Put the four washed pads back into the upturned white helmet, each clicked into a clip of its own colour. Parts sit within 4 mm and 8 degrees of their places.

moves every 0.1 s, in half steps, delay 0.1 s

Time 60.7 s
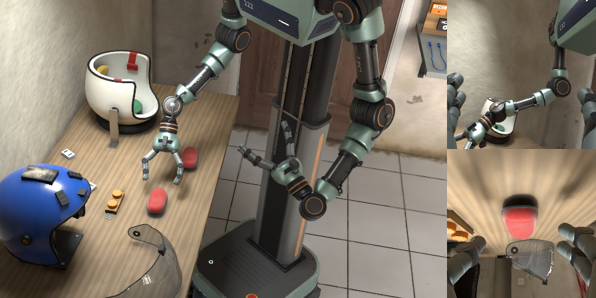C539 R474815602491570429599500488083t500449645i512550647m488549647e528728687 L549747572443453567581479555126t500575645i512426647m488426647e622725581

R500498503
R500498503
hold
R499504496t500508500i500494500m500495500
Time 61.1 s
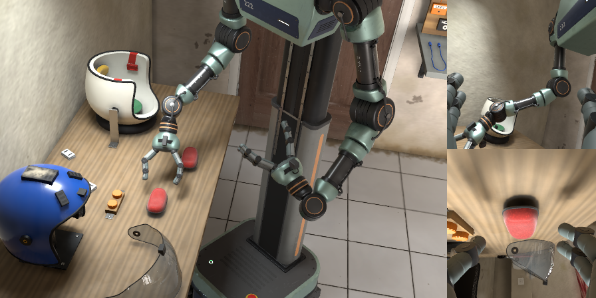C539 R474816602491570429599500488083t500449645i512550647m488549647e527728687 L549747572443453567581479555126t500575645i512426647m488426647e622725581

R497520476499500499500t500514500i500488500m500489500
R494534457m500489500
R493542450i500488500m500489500
R493542453t500510500i500488500m500488500
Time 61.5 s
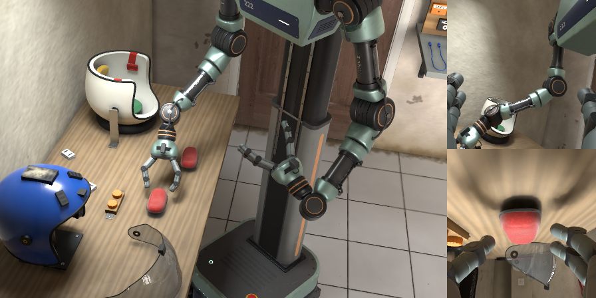C539 R473821596491569428599500488061t500462645i512540647m488540647e524729682 L549747572443453567581479555126t500575645i512426647m488426647e622725581

R496534466500500500500t500511500i500488500m500488500
R498522477t500504499i500497499m500496499
R500512492t500514496i500489497m500491497
Rt500526491i500478494m500483495
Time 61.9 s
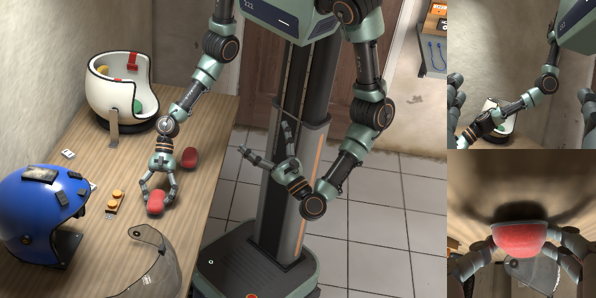C539 R472827589491569428599500488049t500466645i512534647m488531647e517730671 L549747572443453567581479555126t500575645i512426647m488426647e622725581

Rt500531489i500474493m500479494
hold
Rt500531489i500473493m500478494
hold
